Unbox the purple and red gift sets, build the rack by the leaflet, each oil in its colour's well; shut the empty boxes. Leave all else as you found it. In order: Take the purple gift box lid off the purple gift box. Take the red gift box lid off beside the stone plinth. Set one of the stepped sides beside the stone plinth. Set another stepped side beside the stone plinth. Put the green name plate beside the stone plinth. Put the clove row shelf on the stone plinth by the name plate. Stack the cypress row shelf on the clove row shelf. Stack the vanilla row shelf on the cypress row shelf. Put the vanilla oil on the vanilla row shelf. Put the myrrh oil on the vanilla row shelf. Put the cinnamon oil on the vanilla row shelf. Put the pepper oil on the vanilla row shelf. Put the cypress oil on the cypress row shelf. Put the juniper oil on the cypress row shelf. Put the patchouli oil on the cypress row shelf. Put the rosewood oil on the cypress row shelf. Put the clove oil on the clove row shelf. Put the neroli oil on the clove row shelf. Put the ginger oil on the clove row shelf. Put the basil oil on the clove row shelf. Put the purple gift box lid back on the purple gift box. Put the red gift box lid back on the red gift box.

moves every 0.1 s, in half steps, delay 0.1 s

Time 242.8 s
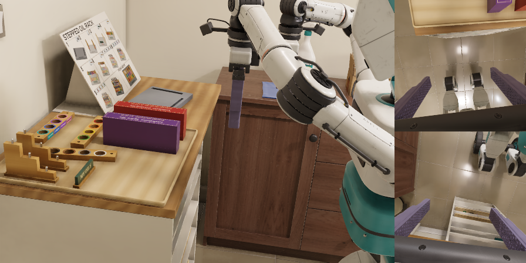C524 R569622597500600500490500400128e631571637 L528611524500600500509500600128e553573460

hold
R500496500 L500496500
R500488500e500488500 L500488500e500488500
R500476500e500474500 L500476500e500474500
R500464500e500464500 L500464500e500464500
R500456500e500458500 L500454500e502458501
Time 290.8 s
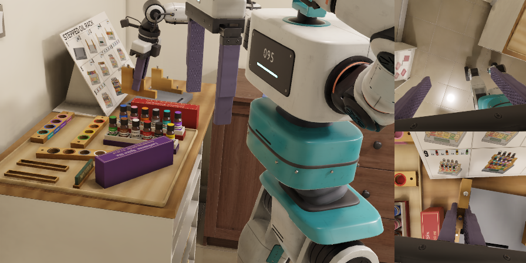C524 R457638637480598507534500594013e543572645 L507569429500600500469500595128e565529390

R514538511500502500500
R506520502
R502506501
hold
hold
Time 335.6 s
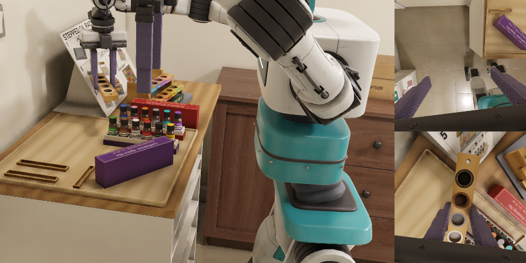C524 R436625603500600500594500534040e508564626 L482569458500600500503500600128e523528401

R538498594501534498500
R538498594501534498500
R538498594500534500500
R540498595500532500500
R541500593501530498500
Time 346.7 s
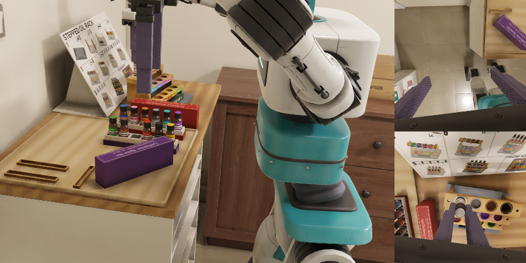C524 R454617649500600500535500594020e528562642 L482569458500600500503500600128e523528401

R502510501500500503500
R502510501
R500510500
R498510499
R498510499
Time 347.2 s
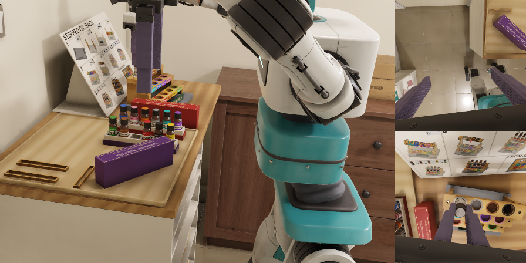C524 R454620649499600500535500594020e529563643 L482569458500600500503500600128e523528401

R500510500
R502508501
hold
hold
R501502498501500498514
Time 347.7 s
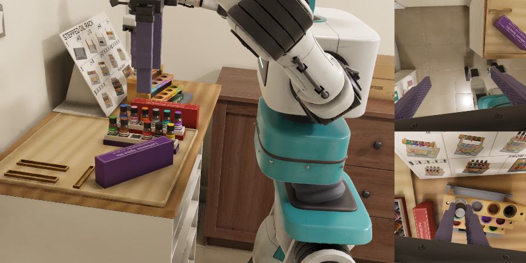C524 R454621649498600500535500594020e530564643 L482569458500600500503500600128e523528401

R501502498501500498509
R500500500
hold
hold
hold
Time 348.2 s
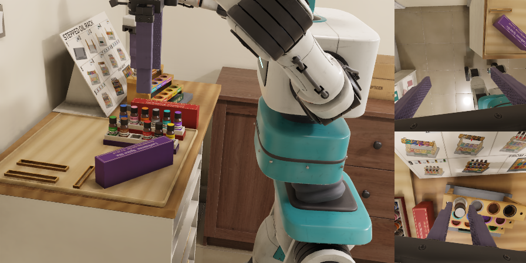C524 R454621649499600501535500594030e529564643 L482569458500600500503500600128e523528401

hold
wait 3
R500484500
R501464496500500500511
R509450476500498500500
R517450452498496499500
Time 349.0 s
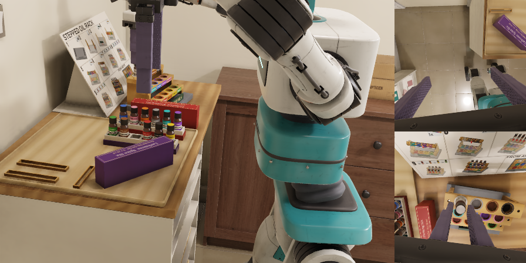C524 R455616648499600501535500594029e529563643 L482569458500600500503500600128e523528401

R527472427498494499500
R530498409500492500500
R533516406500492500500
R534526405498492499500
R532530403497492498500
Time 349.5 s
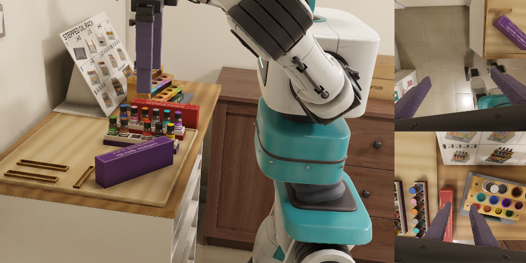C524 R463613626498600501529499596040e534562645 L482569458500600500503500600128e523528401

R532530403497492498500e500502500
R532532403498490499500e491498495
R533530406498490499500
R532530411498492499500
R527530420498494499500
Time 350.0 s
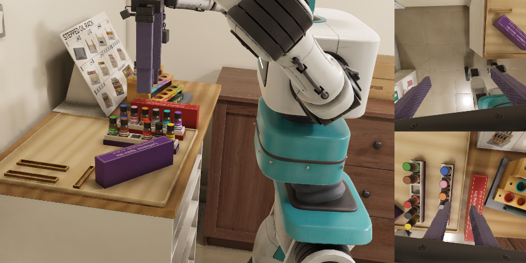C524 R472621600499600501520500598040e533564645 L482569458500600500503500600128e523528401

R519528444498494499500
R510526467
R505516487
R501504496498500499500
hold
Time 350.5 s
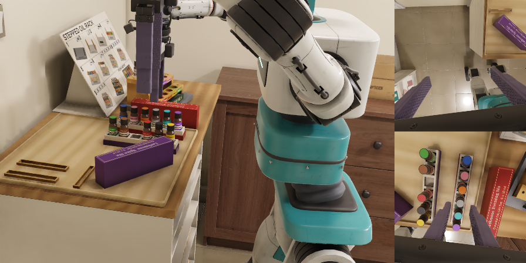C524 R476627590500600500517500598040e529565643 L482569458500600500503500600128e523528401

hold
R500516500
R502534501
R500548503
R500554500
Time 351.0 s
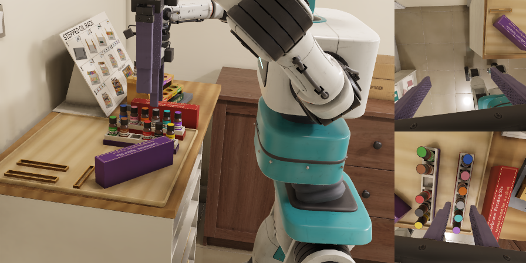C524 R476632590500600500517500598040e529567643 L482569458500600500503500600128e523528401

R500546500
R500532500
R500516500
hold
hold
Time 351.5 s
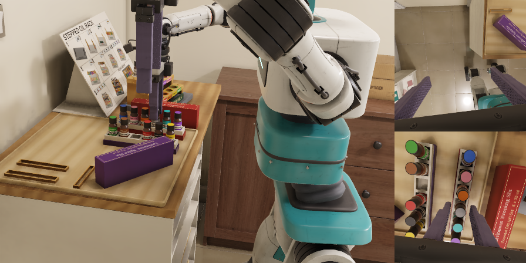C524 R476641590500600500517500599040e529570643 L482569458500600500503500600128e523528401

R500500500500500500468
hold
hold
hold
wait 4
R500482500
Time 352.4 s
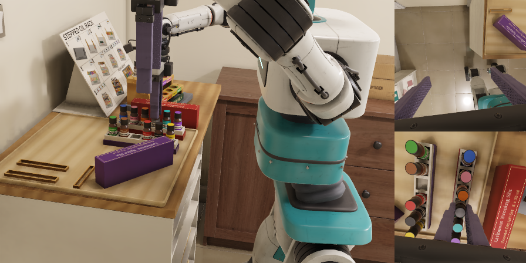C524 R476641590500600500517500599021e529570643 L482569458500600500503500600128e523528401

R500460500
R501436506e504472501
R503420515
R511426544500502500500
R518444575500504500500
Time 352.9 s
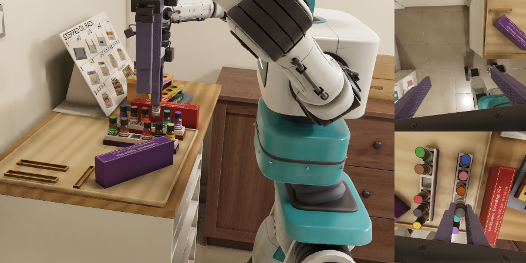C524 R476628591500600500517500599021e530565643 L482569458500600500503500600128e523528401

R521466593
R518482600501504498500
R514490602501506498500
R510490604501506498500
R504490605503506500500
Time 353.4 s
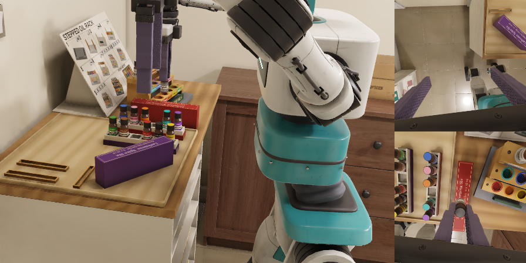C524 R480619616500600499521501598021e546566650 L482569458500600500503500600128e523528401

R497490604502506501500
R488488603502508501500
R475486600503508500500
R457484591503508500500e466486491
R440484580503508500500
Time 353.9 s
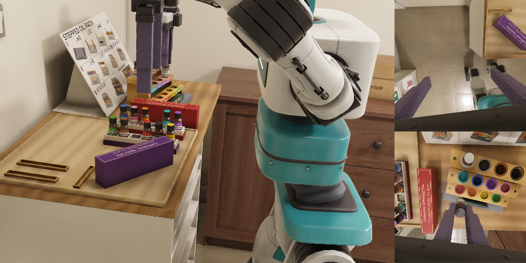C524 R478615644500600499528501596021e551566651 L482569458500600500503500600128e523528401

R425488560503508502500
R421496540503508502500
R438508520504506501500
R461516508504504501500
R480512502
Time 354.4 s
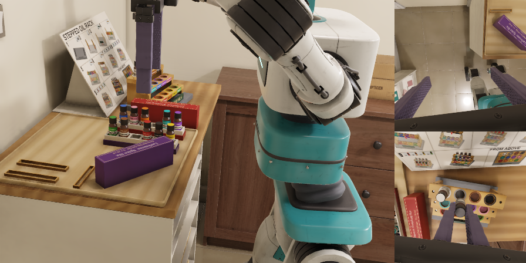C524 R461614659501600500534500594021e532563644 L482569458500600500503500600128e523528401

hold
hold
hold
R498502499
R500508497499500502500
R500510497
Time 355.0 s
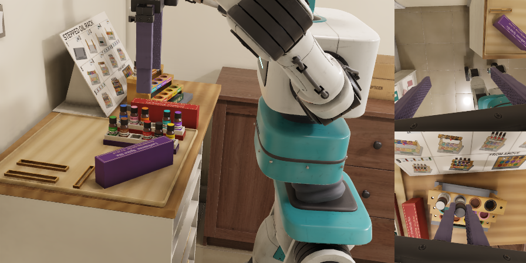C524 R458616659500600501535499594021e531563643 L482569458500600500503500600128e523528401

R500510500
R500510500
R500510500
R500510500
R500512500
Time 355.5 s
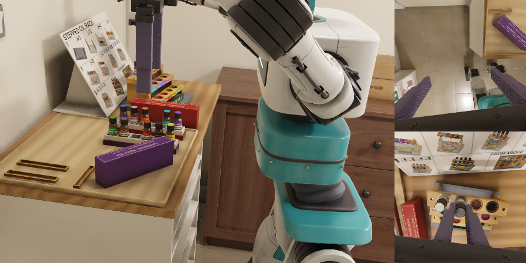C524 R458619659499600500535500594021e531564644 L482569458500600500503500600128e523528401

R500512500
R500510500
R500508500
hold
hold
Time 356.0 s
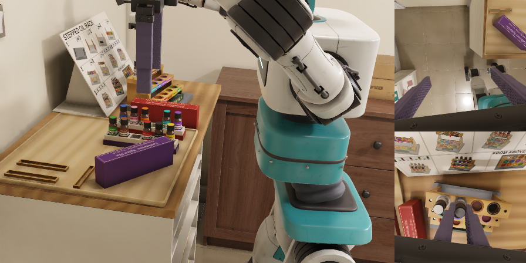C524 R458621659499600500535500594021e532565644 L482569458500600500503500600128e523528401

R500502500498500499500
hold
hold
R500502500500500500515
R500500500500500500508
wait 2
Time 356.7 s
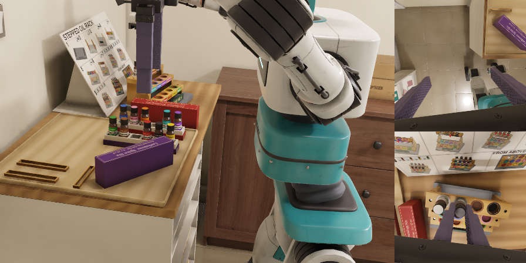C524 R458621659499600500535500594021e531565644 L482569458500600500503500600128e523528401

hold
hold
hold
hold
R500482500
R499464494500500500511
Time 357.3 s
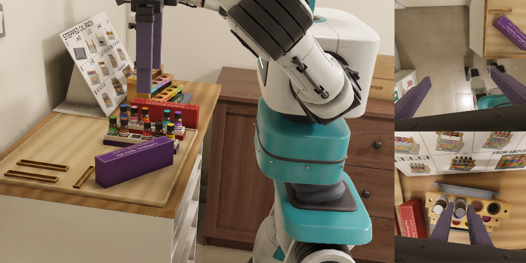C524 R458621659500600500535500594029e531565644 L482569458500600500503500600128e523528401

R498450470500498500500
R498448445
R497466419500496500500
R495490402500494500500e498492499
R496506395498494499500
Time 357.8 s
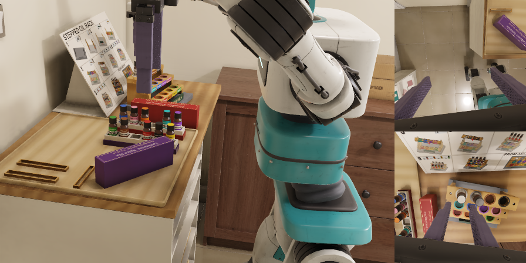C524 R458610645499600500533500595040e531562644 L482569458500600500503500600128e523528401

R494512394498494499500
R494518394498494499500
R496522395498492499500
R495524397500492500500
R496522395500494500500
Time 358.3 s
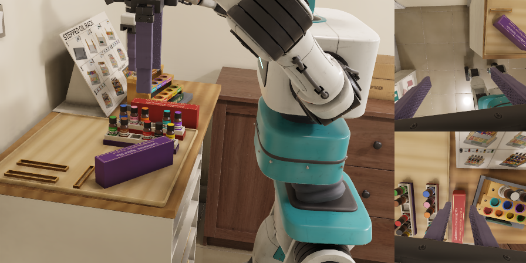C524 R457614616500600501527499596040e527562641 L482569458500600500503500600128e523528401

R496522395497494500500
R495522397497494500500e461498472
R495524397498494499500
R496522398500494500500
R495524402500494500500
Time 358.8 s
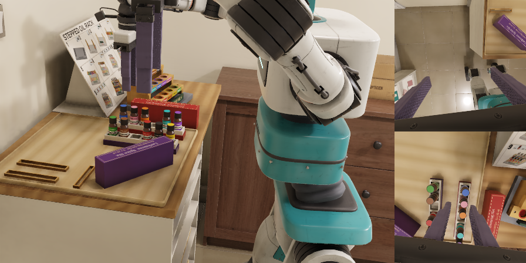C524 R456621587500600501521499598040e516563634 L482569458500600500503500600128e523528401

R495524412499494502500
R497524436497496500500
R498522463
R500514484
hold
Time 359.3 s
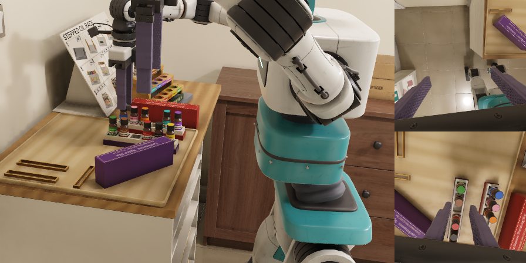C524 R455627569500600500518500598040e507565624 L482569458500600500503500600128e523528401

hold
hold
R498516499500498500500
R498532499
R500548500
R500554500
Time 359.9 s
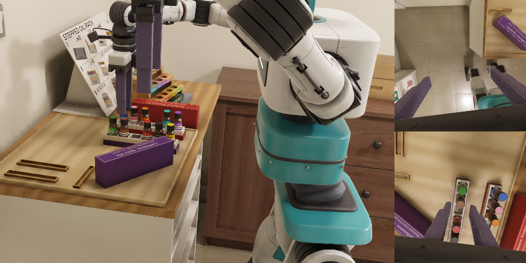C524 R455631569500600500517500599040e506567624 L482569458500600500503500600128e523528401

R500546500
R500530500
R500516500
hold
hold
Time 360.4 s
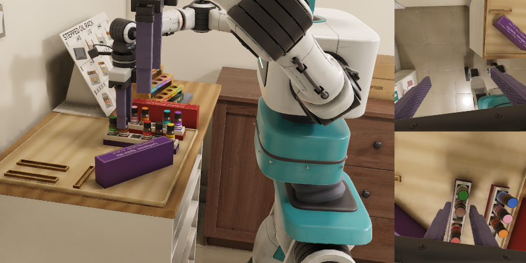C524 R455641569500600500517500599040e506571624 L482569458500600500503500600128e523528401

R500500500500500500469
hold
hold
hold
hold
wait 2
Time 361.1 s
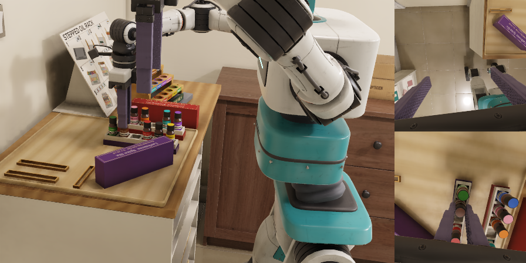C524 R455641569500600500517500599021e506571624 L482569458500600500503500600128e523528401

hold
R502480501
R503460505
R514440518500502500500e516470518
R524426537500506500500e529464531
R531424557500508500500e542470540
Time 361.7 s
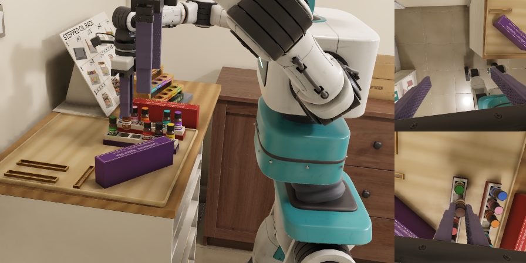C524 R457631572499600500518500598021e508568626 L482569458500600500503500600128e523528401

R532432573501508498500e549478544
R526442587500506497500e554480542
R520450594501506498500
R516458599501506498500
R512462601500506500500
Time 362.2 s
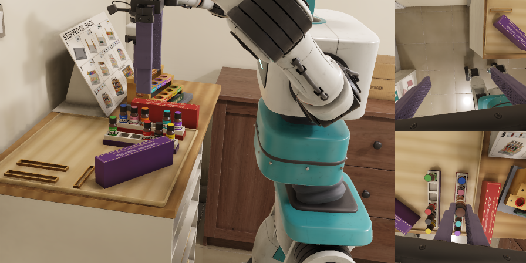C524 R464614594499600500524500597020e522561638 L482569458500600500503500600128e523528401

R507466602500506500500
R504468605503506500500
R501470605503506500500
R500472604
R497474604503504500500
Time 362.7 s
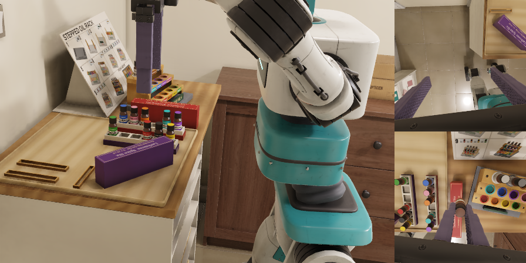C524 R465605623499600500530500595020e533561644 L482569458500600500503500600128e523528401

R497474604503506500500e506488502
R494478605e506486499
R493484606502504501500
R491498605
R489512601503504500500
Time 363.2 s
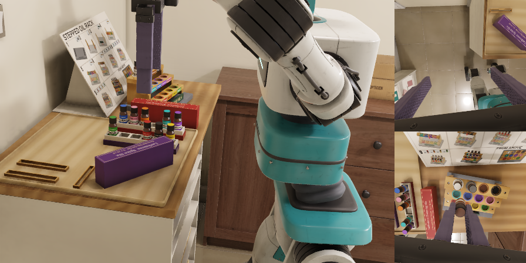C524 R464599652500600499533501594020e534559645 L482569458500600500503500600128e523528401

R491528582
R494538556
R495548532
R496550515
R499546504
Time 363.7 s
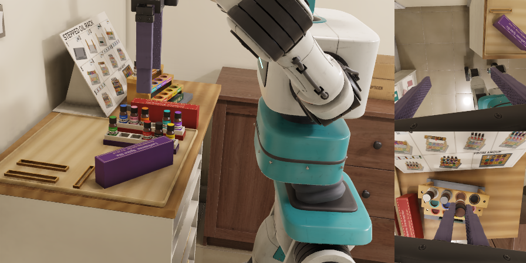C524 R462609669500600500535500594020e530560643 L482569458500600500503500600128e523528401

R500536500
R500520500
hold
R498500499
hold
hold
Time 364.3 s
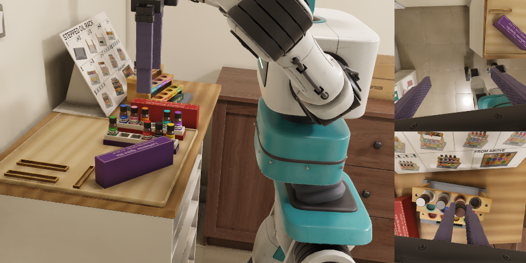C524 R462616669500600501535499594020e532563644 L482569458500600500503500600128e523528401

hold
R500502500
R500506500499502502500
R500510500
R500510500
R500510500
R500510500
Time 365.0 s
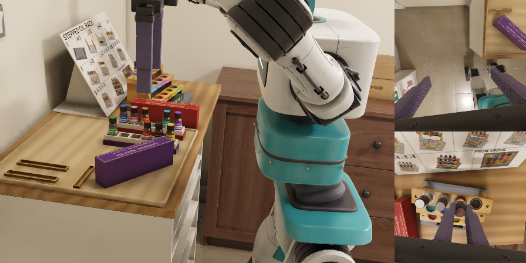C524 R462617669499600500536500593020e532564644 L482569458500600500503500600128e523528401

R500512500
R500510500
R500510500
R500510500
R500508500
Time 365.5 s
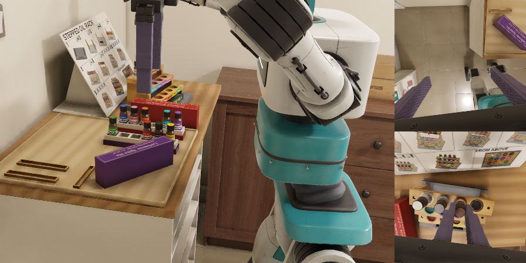C524 R462620669499600500536500593020e533565645 L482569458500600500503500600128e523528401

hold
hold
R500502500502500501515
R500500500500500500509
R500500500500500500500
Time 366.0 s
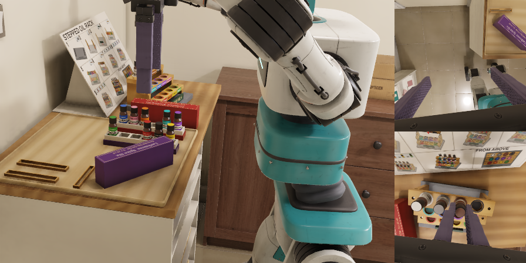C524 R462621669499600501536500593024e533565645 L482569458500600500503500600128e523528401

hold
hold
R500500500
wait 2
R500484500
R500466497500500500510
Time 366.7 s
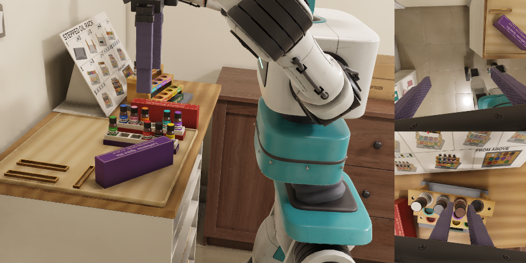C524 R462621669499600501536500593029e533565645 L482569458500600500503500600128e523528401

R504452478
R507448455500498500500
R511466430500496500500
R515488410498494499500
R518506402498494499500
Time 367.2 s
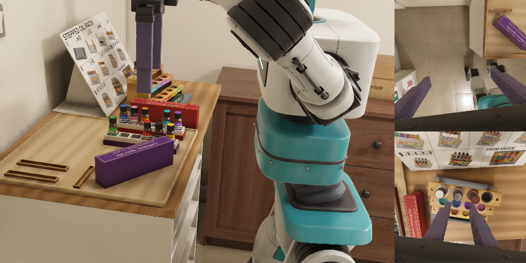C524 R464610657498600501534500594039e536563646 L482569458500600500503500600128e523528401

R516514401498496499500e519504508
R516516401498496499500e508500503
R516518401498494499500e506502502
R516518401498494499500e494500498
R515518400497494498500
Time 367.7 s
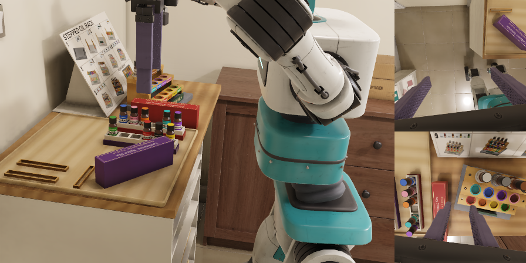C524 R469614630499600502529499596039e541564648 L482569458500600500503500600128e523528401

R515518400
R516516401497496500500
R516516401497494500500
R516518401498494499500
R514516401498494499500
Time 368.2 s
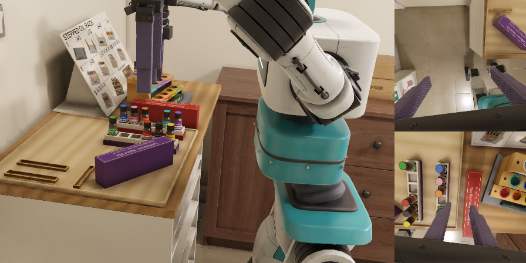C524 R474618603499600501524499597039e536564646 L482569458500600500503500600128e523528401

R515516403498494499500
R515516403498494499500e451492472
R515516403
R516516408498496499500
R513518419497494500500
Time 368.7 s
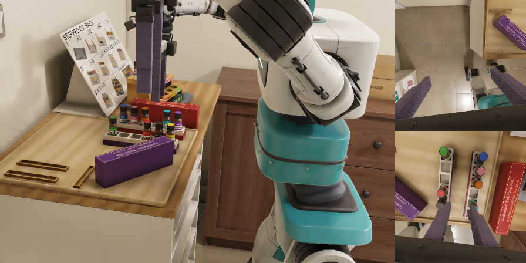C524 R478623576500600501520499598039e522563638 L482569458500600500503500600128e523528401

R509520443
R506520467
R502512484
hold
hold
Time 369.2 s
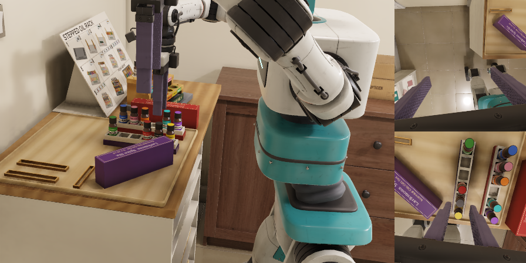C524 R480627565499600500518500598039e514564632 L482569458500600500503500600128e523528401

hold
R499516502
R499534502500498497500
R500548500
R500554500
R500546500
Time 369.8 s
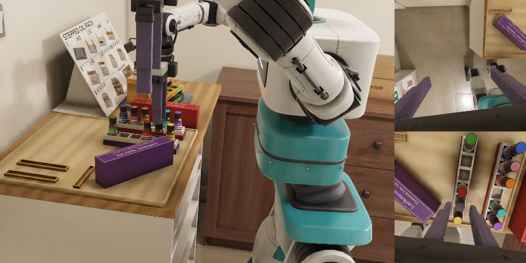C524 R480635565501600500517500599039e514567632 L482569458500600500503500600128e523528401

R500532500
R500516500
hold
hold
R500500500500500500469
hold
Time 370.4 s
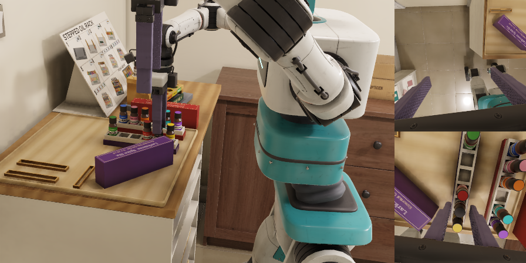C524 R480641565501600500517500599039e514571632 L482569458500600500503500600128e523528401

hold
hold
hold
hold
R500480500
R500458500
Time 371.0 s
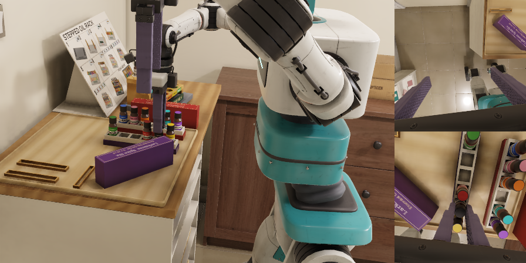C524 R480641565501600500517500599021e514571632 L482569458500600500503500600128e523528401

R500434503
R501418511e509460507
R501422541500502500500
R502438572
R503458594500502500500
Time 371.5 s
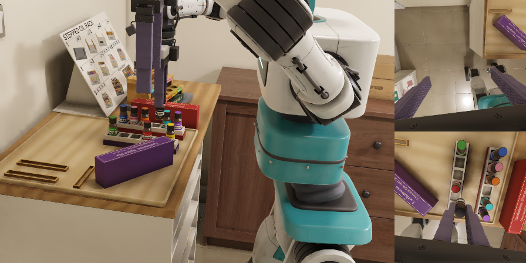C524 R480622571500600499517501598021e517563635 L482569457500600500503500600128e523528401

R503474604501504498500
R501482605
R501484605503504500500
R500484604
R500484604502504501500
